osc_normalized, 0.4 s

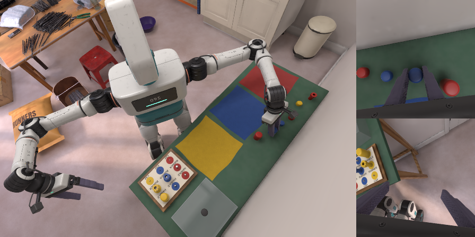R 410 -396 910, 19 35 -92, -6 -93 -37, 128. L 416 506 812, 31 15 -94, 42 -91 -1, 33. Base. Camera 624 16 1702, -45 6 -89, 32 94 -10

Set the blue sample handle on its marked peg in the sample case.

[0.000, 0.000, 0.000, 0.000, 0.000, 0.000, -1.00, 0.007, -0.019, 0.328, 0.000, 0.000, 0.000, 0.58, 0.000, 0.000, 0.000]
